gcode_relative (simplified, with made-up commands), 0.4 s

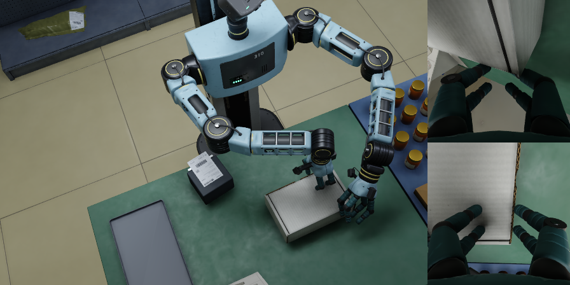R 516 56 868, 1 0 -100, -100 -1 -1, 45, tips 19 -32 131, 19 30 130, -19 31 130, -19 -31 131. L 675 85 856, 42 -57 -71, 28 82 -49, 21, tips 18 19 131, 19 -19 131, -19 -19 131, -19 19 131. Base. Camera 1106 -377 2368, -50 10 -86, 39 91 -12

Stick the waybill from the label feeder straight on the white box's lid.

T1 G91 G1 X0.0 Y-0.4 Z19.0 A0.0 B0.0 C0.0 S53.8
T1 M100 (thumb) -0.1 -4.5 0.9
T1 M100 (index) 0.0 1.2 -0.2
T1 M100 (middle) 0.0 1.2 0.2
T1 M100 (ring) 0.0 -4.9 1.4
